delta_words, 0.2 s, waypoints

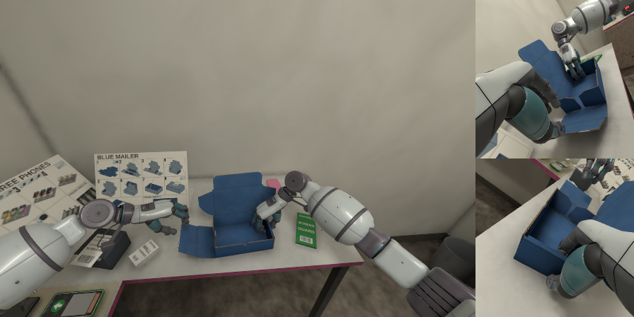R 121 655 505, 0 100 -1, -99 -1 -14, 5, tips 22 44 152, 30 69 151, 6 70 152. L -217 551 435, 37 91 20, -79 42 -46, 28, tips 22 -33 154, 30 -82 155, 6 -81 155. Base. Head -1 31. Camera 674, 0 52 86, 100 0 0

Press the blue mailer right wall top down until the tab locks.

R right 2 down 13 away 1 tipright 1 close 5t500511497i500499500m500499500 L left 36 down 37 near 1 tipaway 6 ccw 11 tipright 8 close 15t500492500i500507500m500506500 B500500500
